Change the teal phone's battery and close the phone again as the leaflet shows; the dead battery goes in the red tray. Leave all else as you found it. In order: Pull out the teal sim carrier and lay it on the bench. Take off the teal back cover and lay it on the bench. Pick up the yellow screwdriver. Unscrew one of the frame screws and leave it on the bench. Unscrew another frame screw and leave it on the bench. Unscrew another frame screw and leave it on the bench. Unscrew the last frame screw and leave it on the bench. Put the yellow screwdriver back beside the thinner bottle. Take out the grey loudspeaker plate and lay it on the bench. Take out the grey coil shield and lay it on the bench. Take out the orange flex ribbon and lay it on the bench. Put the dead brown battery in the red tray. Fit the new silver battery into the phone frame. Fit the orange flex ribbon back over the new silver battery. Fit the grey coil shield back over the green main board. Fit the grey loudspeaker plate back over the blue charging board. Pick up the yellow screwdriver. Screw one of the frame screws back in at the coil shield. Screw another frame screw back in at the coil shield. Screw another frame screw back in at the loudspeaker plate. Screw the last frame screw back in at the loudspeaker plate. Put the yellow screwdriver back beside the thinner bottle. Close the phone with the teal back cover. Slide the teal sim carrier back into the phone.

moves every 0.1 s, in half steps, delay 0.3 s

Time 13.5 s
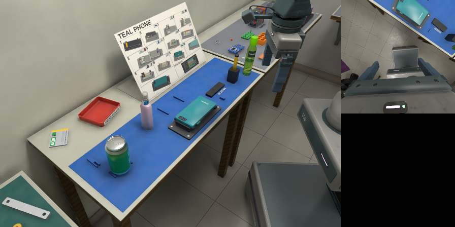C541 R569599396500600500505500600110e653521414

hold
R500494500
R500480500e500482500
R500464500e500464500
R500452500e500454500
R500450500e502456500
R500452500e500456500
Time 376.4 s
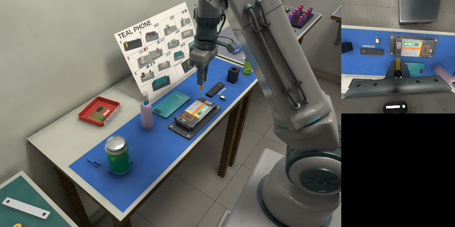C541 R531631435500600500470500405014e529525361

R498500501501374502500
R500500500500374500500
R500500500500374500500
R500500500501372502500
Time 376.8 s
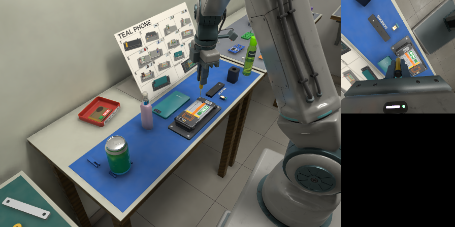C541 R531631436500600500556500417014e538521364

R498500501501372502500
R500498500500374500500
R499500498500374500500
R500500500500374500500
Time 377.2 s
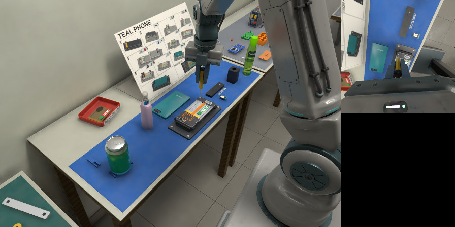C541 R531631436500600500600500492014e545519367

R500500500501374502500
R500500500500374500500
R499500498500374500500
R499500498500374500500
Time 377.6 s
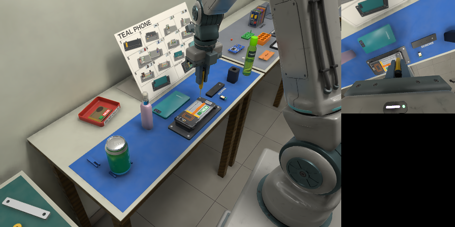C541 R531631436500600500568500573014e551518369

R500498500500374503500
R502498499498372501500
R502500499500372500500
R499500498501374502500
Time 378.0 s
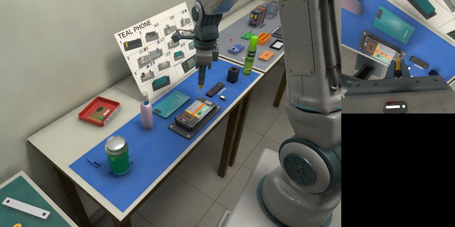C541 R531631435500600500486500599014e556517371

R500500500501374502500
R502500499501374502500e516498507
R502502499500382500500
R500506500500422500500
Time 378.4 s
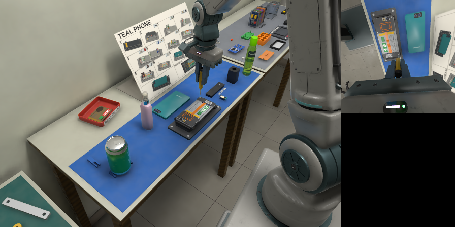C541 R531631435500600500414500551014e561517373

R501510502500476500500
R500506500500544500500
R500504500500596500500
R500504500499624498500
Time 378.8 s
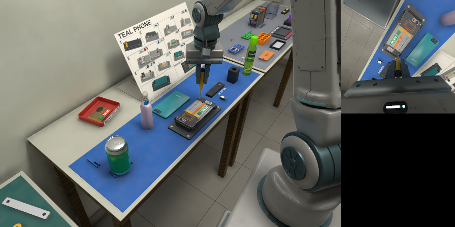C541 R531632435500600500400500498014e563517374

R500504500499630498500
R500504500499630498500
R500504500500628500500
R500504500500630500500
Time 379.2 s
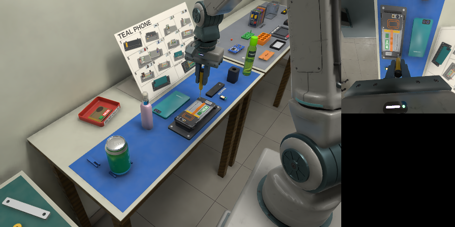C541 R531632435500600500426500567014e559517373

R498504501499630498500
R498504501499630498500
R500504500499630498500
R500504500500630500500e466506487
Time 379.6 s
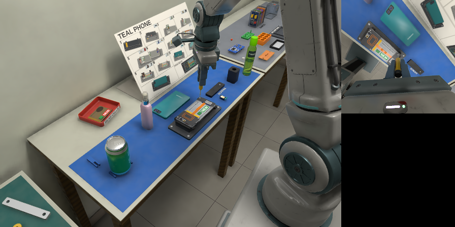C541 R531632435500600500506500600014e554517371

R500504500500630500500
R500504500499628498500
R500504500499628498500
R500504500499630498500
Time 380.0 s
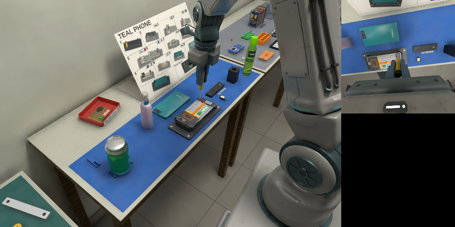C541 R531632436500600500588500548014e548518368

R500504500499630498500
R500504500499630498500
R500504500499630498500
R502504499499630498500
